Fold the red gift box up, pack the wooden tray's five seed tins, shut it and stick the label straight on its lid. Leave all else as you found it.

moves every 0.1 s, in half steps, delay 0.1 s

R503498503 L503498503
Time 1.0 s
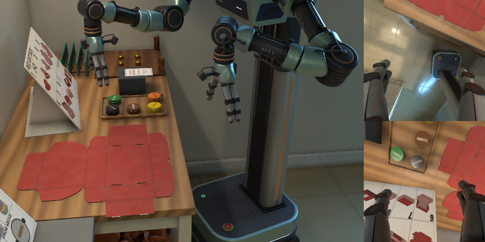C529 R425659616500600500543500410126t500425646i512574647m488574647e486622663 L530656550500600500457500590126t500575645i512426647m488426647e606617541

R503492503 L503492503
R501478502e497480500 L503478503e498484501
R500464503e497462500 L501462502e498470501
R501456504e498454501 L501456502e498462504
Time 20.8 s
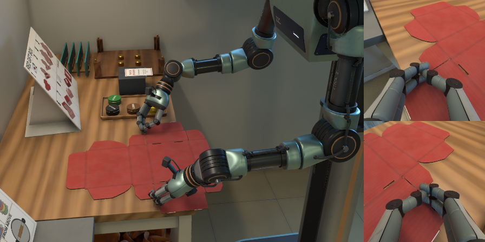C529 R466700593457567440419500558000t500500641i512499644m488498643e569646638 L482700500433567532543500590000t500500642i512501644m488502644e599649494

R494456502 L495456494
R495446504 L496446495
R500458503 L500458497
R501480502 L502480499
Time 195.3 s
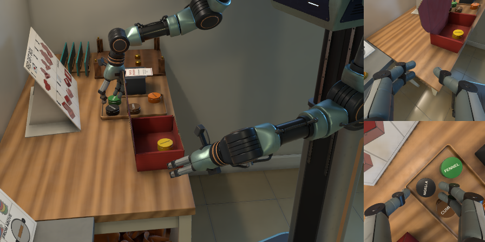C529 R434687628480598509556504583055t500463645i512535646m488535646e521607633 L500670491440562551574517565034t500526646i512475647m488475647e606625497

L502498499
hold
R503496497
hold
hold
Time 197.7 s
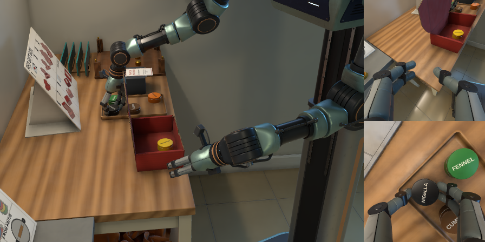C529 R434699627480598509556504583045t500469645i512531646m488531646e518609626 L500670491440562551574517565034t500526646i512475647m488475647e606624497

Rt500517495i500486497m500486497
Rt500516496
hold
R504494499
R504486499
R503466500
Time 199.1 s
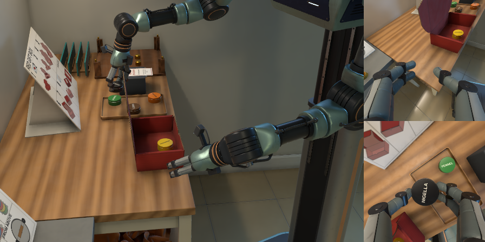C529 R441673624478598504536504593044t500470645i512530646m488530646e527603646 L500670491440562551574517565034t500526646i512475647m488475647e606624497

R566496479500438500500
R566498476500438500500
R566498476499438498500
R564498477499438498500
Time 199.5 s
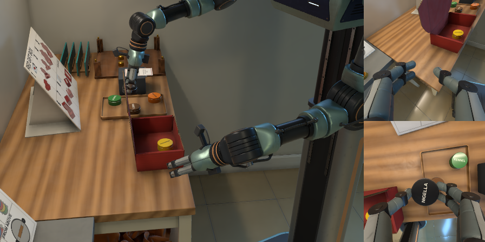C529 R455673619478597495490503599044t500470645i512530646m488530646e536598657 L500669491440562551574517565034t500526646i512475647m488475647e605624497

R563498478500438500500
R564498477500438500500
R563496476499440498500
R561496472499438498500
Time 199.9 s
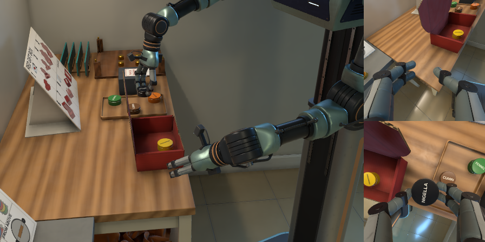C529 R468673614483598486446503584044t500470645i512530646m488530646e540590665 L500670491440562551574517565034t500526646i512475647m488475647e605624497

R554498465500442500500
R548498442500458500500
R544498416500476500500
R533498394
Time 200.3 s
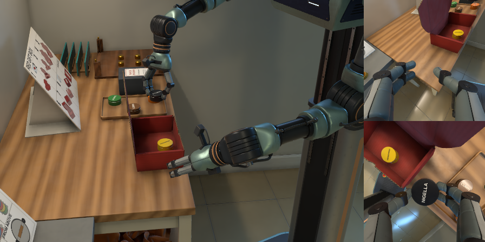C529 R479673604490597480419503559043t500470645i512530646m488530646e544591665 L500670491440562551574517565034t500526646i512475647m488475647e605624497

R523502384
R514506389
R511508399
R511512402
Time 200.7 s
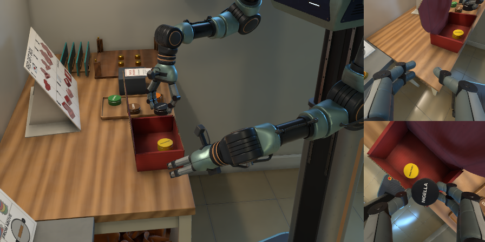C529 R484674581490597480418503558043t500470645i512530646m488530646e554614641 L500670491440562551574517565034t500526646i512475647m488475647e605624497

R510512403
R511512402
R511514407500500500500
R507530434
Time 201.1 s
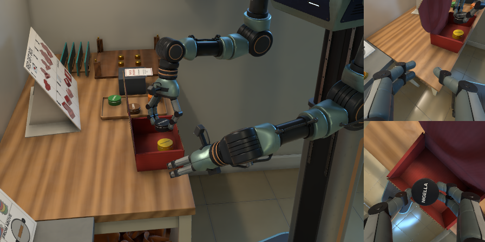C529 R486677560490598480418504558043t500470645i512530646m488530646e561624612 L500670491440562551574517565034t500526646i512475647m488475647e605624497

R504540465
R504528489
R503510500
hold
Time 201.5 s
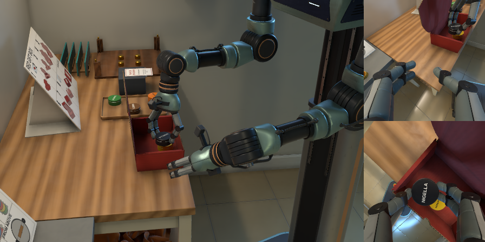C529 R486684552490598480418503558043t500470645i512530646m488530646e563625600 L500670491440562551574517565034t500526646i512475647m488475647e605624497

hold
R502518499
R500540500
R500548503
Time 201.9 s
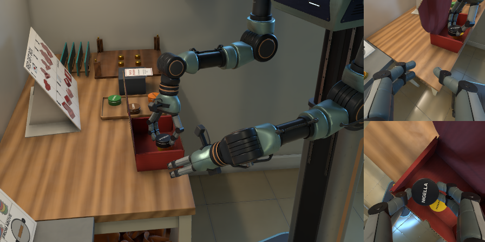C529 R486687552490598480418503558043t500470645i512530646m488530646e563625600 L500670491440562551574517565034t500526646i512475647m488475647e605624497

R500542503
R501538502
R501530502
R503524500
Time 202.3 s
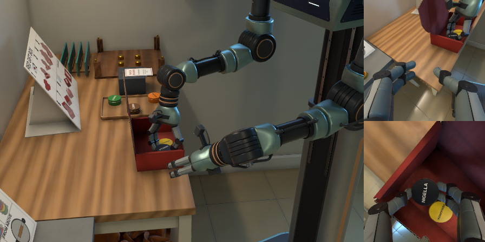C529 R486696552490598480418504558043t500470645i512530646m488530646e561625600 L500670491440562551574517565034t500526646i512475647m488475647e605624497

R503516500
R503508500
hold
hold
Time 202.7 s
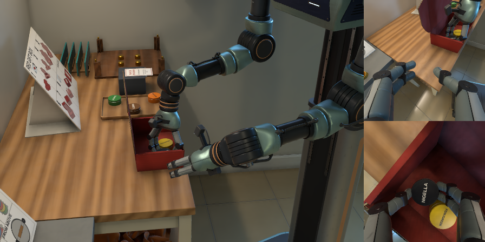C529 R486700552490598480418503558043t500470645i512530646m488530646e561625600 L500670491440562551574517565034t500526646i512475647m488475647e605624497

hold
hold
R500500503
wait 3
Rt500508498i500493499m500493499
Rt500499500i500499500m500499500
Rt500499500i500502500m500502500
Rt500498500i500503500m500503500
Rt500497500i500504500m500504500
Rt500497500i500504500m500504500
Rt500497500i500502500m500502500
Ri500501500m500502500
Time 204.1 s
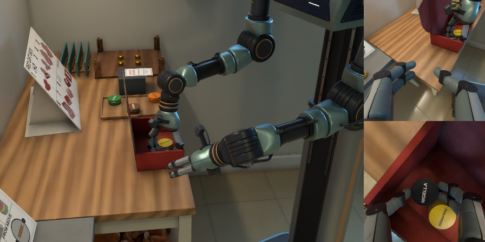C529 R486700553490598480418503558053t500465645i512535646m488534646e561625600 L500670491440562551574517565034t500526646i512475647m488475647e605624497

R503496500t500498500m500501500
R503492500
R503480500
R503462500
R503442500
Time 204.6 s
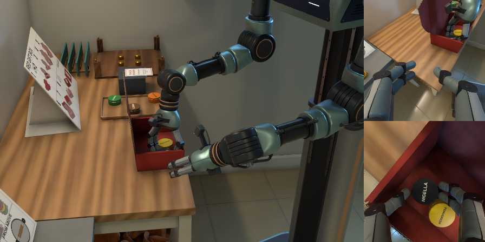C529 R486698553490598480418503558055t500463645i512535646m488535646e561625600 L500670491440562551574517565034t500526646i512475647m488475647e605624497

R501424502i500501500
R500424513
R498432535
R496450564
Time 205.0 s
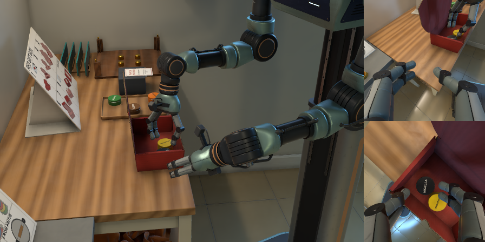C529 R486684554490597480418503558055t500463645i512536646m488535646e563625602 L500670491440562551574517565034t500526646i512475647m488475647e605624497

R494468589
R494480605
R494482607
R491484607
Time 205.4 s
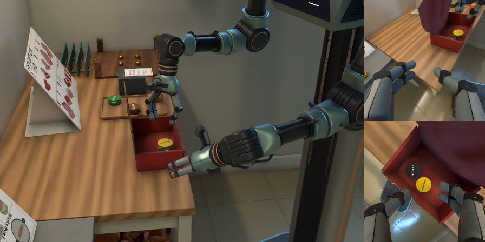C529 R485676571490598480418503558056t500463645i512536646m488535646e559622623 L500670491440562551574517565034t500526646i512475647m488475647e605624497

R491486604
R490490603
R487494603
R486498601500494500500
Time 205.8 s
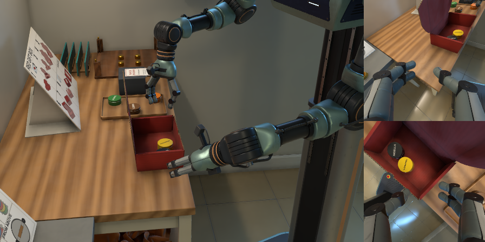C529 R482673594490598480418503558056t500463645i512536646m488535646e550605654 L500669491440562551574517565034t500526646i512475647m488475647e605624497

R488498591500482500500
R489498577502466499500
R490496566503452497500
R491496557503442497500
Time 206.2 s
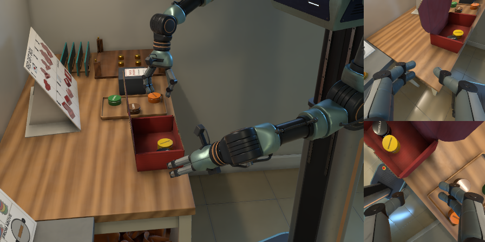C529 R479673613493598479411504546056t500463645i512536646m488535646e540583670 L500669491440562551574517565034t500526646i512475647m488475647e605624497

R493498553503440497500
R491498555504438499500
R492498556504438499500
R492496556505438496500
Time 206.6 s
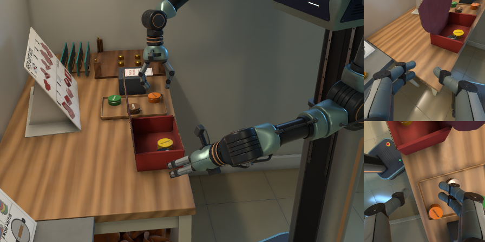C529 R477673626504598481400505504056t500463645i512536646m488535646e535577671 L500670491440562551574517565034t500526646i512475647m488475647e605624497

R493496553505438496500
R493498553503438497500
R494498555504438499500
R494500552504438499500
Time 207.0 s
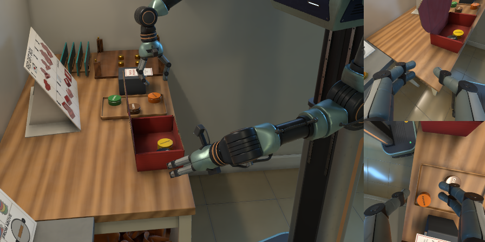C529 R475673638514598488409508459056t500463645i512536646m488535646e533578669 L500670491440562551574517565034t500526646i512475647m488475647e605624497

R494500549504438499500
R495510546503446497500
R495524538503458497500
R498546525503472500500
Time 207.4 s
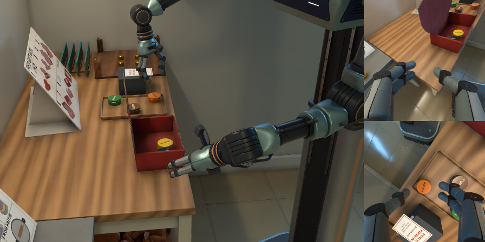C529 R473674650518598497435510425056t500463645i512536646m488535646e532582667 L500669491440562551574517565034t500526646i512475647m488475647e605624497

R500566513503486500500
R501560502
R503530497
hold
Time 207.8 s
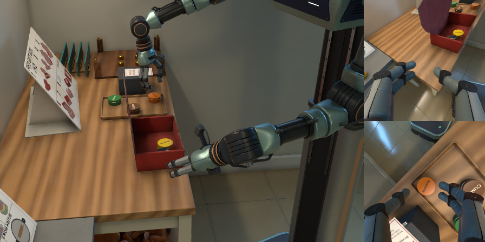C529 R472686653520598500446511417056t500463645i512536646m488535646e532594659 L500670491440562551574517565034t500526646i512475647m488475647e605625497

R503498500
hold
hold
hold
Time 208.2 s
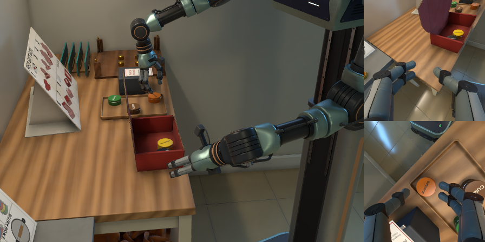C529 R472687653519598501446512417056t500463645i512536646m488535646e532595658 L500669491440562551574518565034t500526646i512475647m488475647e605624497

hold
R502494496
hold
hold
hold
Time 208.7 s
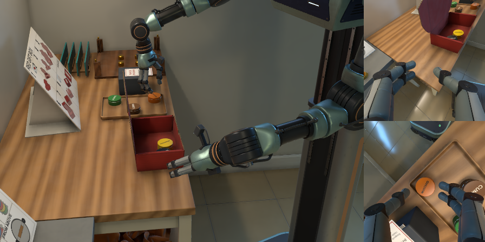C529 R472687653519598501445511417056t500463645i512536646m488535646e533595658 L500670491440562551574517565034t500526646i512475647m488475647e605624497

R503518503t500496500i500504500m500505500
R501536504
R501540502
R501532502
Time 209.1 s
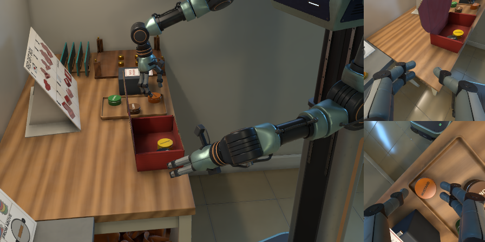C529 R472692653519598501445511417062t500460645i512539646m488539646e532598655 L500669491440562551574517565034t500526646i512475647m488475647e605624497

R503530500
R503526497
R503514497
R503504500
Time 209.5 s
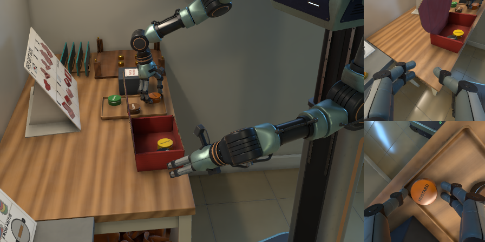C529 R472699653519598501445511417063t500459645i512539646m488540646e530602650 L500670491440562551574517565034t500526646i512475647m488475647e605624497

hold
Rm500500501
Rt500504500i500496500m500496501
Rt500512500i500488500m500488501
Rt500512500i500488500
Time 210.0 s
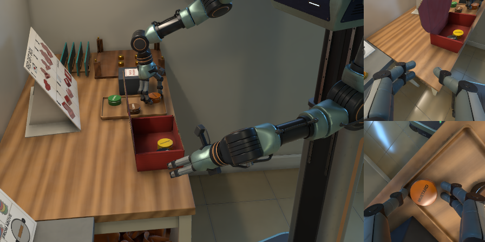C529 R472699653519598501446511417062t500460645i512539646m488539646e530602649 L500670491440562551574517565034t500526646i512475647m488475647e605624497

Rt500503500i500498500m500497500
Rt500508498i500494499m500494499
Rt500515496i500489498m500490498
Rt500516496i500487497m500488498
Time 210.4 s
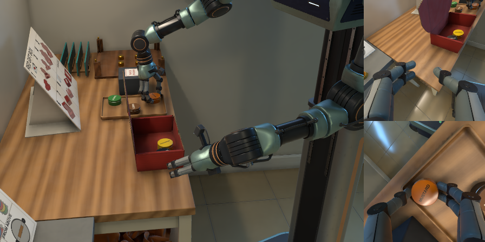C529 R472699653519598501446511417047t500468645i512532647m488532647e530602649 L500670491440562551574517565034t500526646i512475647m488475647e605624497

Rt500516496i500486497m500486497
hold
R503494500i500486497
R503486500
R503464500
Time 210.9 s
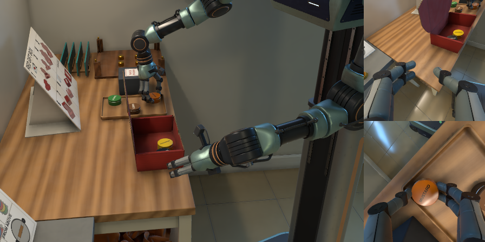C529 R472699654519598501445511417044t500470645i512530646m488531646e530602649 L500670491440562551574517565034t500526646i512475647m488475647e605624497

R503440500
R502414499
R503400495500502500500
R508410475500506500500
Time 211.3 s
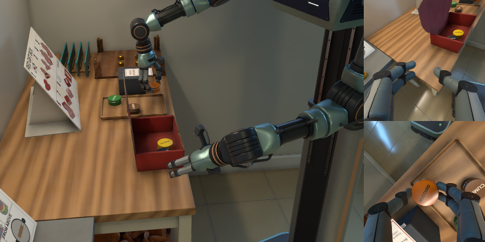C529 R472685654519598501445512417044t500470645i512530646m488531646e532595658 L500669491440562551574517565034t500526646i512475647m488475647e605625497

R511430448499512498500
R517462415499520498500
R520484387499528498500
R522496374498530501500
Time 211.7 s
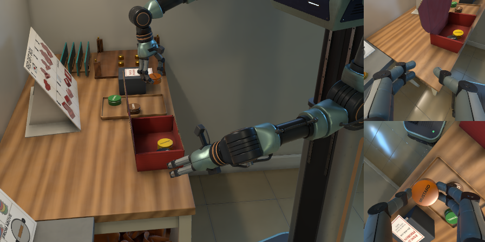C529 R474673640519598499436512424044t500470645i512530646m488531646e533585666 L500670491440562551574517565034t500526646i512475647m488475647e605624497

R522498374498530501500
R522498377500528500500
R522496374499524498500
R522496371499514498500
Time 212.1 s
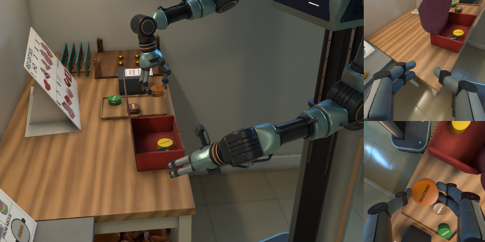C529 R479673613518598495421511439044t500470645i512530646m488531646e536599655 L500669491440562551574518565034t500526646i512475647m488475647e605624497

R519500377500504500500
R510514387
R499530406
R497546434
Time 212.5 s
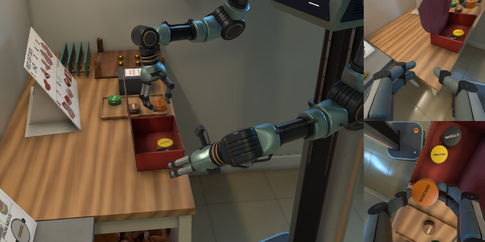C529 R481675587518598494419512442044t500470645i512530646m488531646e540616632 L500670491440562551574517565034t500526646i512475647m488475647e605624497

R497552466
R499534490
R502512499
hold
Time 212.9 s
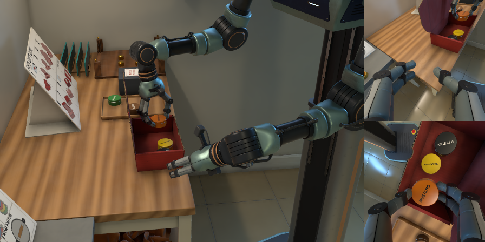C529 R480684580519598494419512442044t500470645i512530646m488531646e541621619 L500670491440562551574517565034t500526646i512475647m488475647e606624497

hold
R501518502
R501538504
R503544503
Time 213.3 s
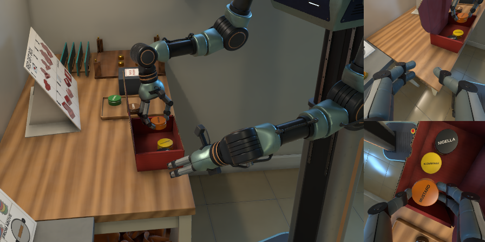C529 R480687581519598494419512442044t500470645i512530646m488531646e541621618 L500670491440562551574517565034t500526646i512475647m488475647e606624497

R501542502
R503538500
R503530500
R503522500
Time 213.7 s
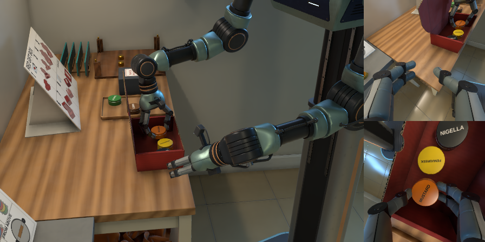C529 R480696581519598494419512442044t500470645i512530646m488531646e541621616 L500670491440562551574517565034t500526646i512475647m488475647e605624497

R503516500
R503508500
hold
hold
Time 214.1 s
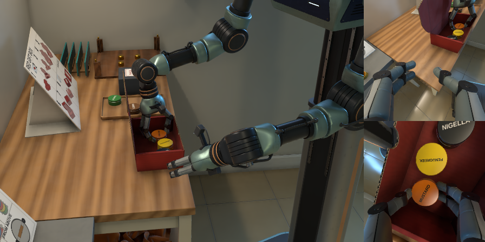C529 R480699581518598494419512442044t500470645i512530646m488531646e541622614 L500670491440562551574517565034t500526646i512475647m488475647e605624497

hold
hold
R501500502
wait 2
R501500502t500512498i500490498m500490499
Rt500504499i500496499m500497499
Rt500499500i500501500m500501500
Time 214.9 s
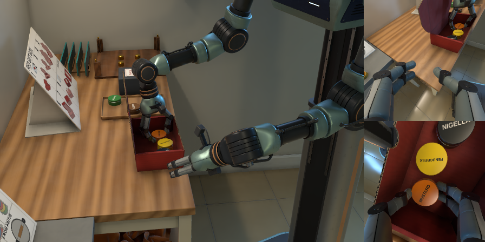C529 R480699581518598494419511442044t500469645i512530646m488531646e541622615 L500670491440562551574517565034t500526646i512475647m488475647e605624497

Rt500498500i500502500m500502500
Rt500498500i500504500m500504500
Rt500497500i500504500m500504500
Rm500505500
hold
Rm500505501
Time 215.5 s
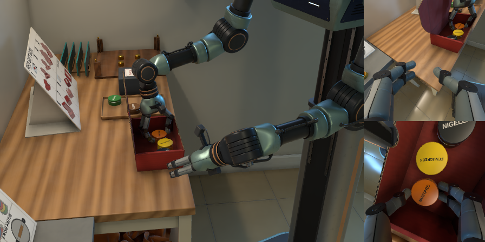C529 R480700581518598494419511442053t500464645i512535646m488534646e541622615 L500669491440562551574517565034t500526646i512475647m488475647e605624497

R502494499
R502488499m500505501
R502470499m500501500
R502452499t500499500m500498500
R502430499
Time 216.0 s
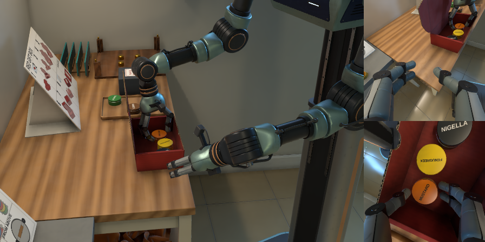C529 R480697581518598494419512442055t500464645i512535646m488538647e541622615 L500670491440562551574517565034t500526646i512475647m488475647e605625497

R504418502
R507416520
R511424543
R508446572
